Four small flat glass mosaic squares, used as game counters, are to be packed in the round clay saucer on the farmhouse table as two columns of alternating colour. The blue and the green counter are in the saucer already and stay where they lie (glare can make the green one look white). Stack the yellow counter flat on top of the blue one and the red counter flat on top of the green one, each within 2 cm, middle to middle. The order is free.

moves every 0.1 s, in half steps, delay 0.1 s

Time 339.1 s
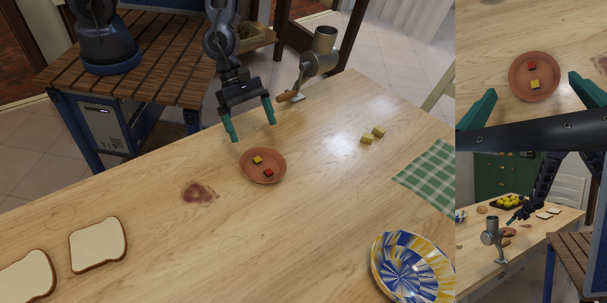C548 R516623378537573443416500445110e485476483

R491482511
hold
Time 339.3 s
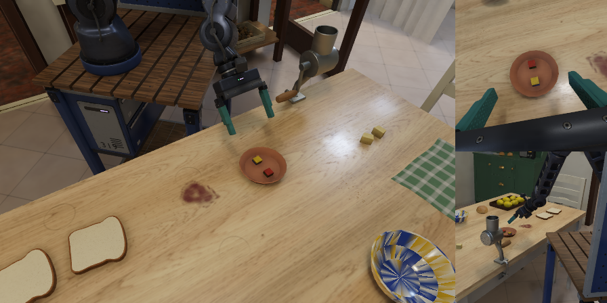C548 R514621380537573443416500445110e482474484

hold
hold
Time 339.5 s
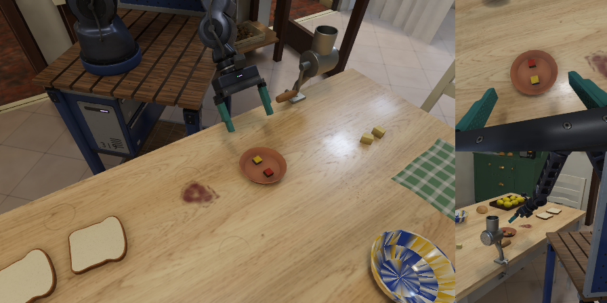C548 R514620380537573443416500445110e482474484

hold
hold
